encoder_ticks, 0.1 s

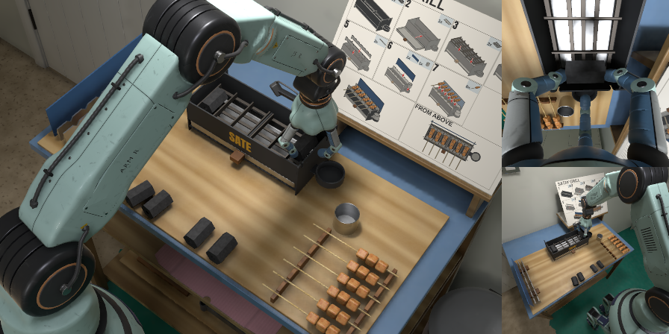R joints 11 42 87 2 42 20, 551 -109 113, 4 0 -100, 84 -54 4, 51, tips 0 -38 146, 33 19 146, -22 12 143. Torso joints 281. Base. Camera -260 -525 1242, 49 34 -80, 58 -82 0
2172,2521,3035,2076,2526,2275,51,0,-38,146,33,19,146,-22,12,143,281,0,0,2048

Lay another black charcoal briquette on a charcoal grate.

2173,2536,3035,2075,2512,2276,36,0,-28,144,25,7,143,-21,12,143,281,0,0,2048
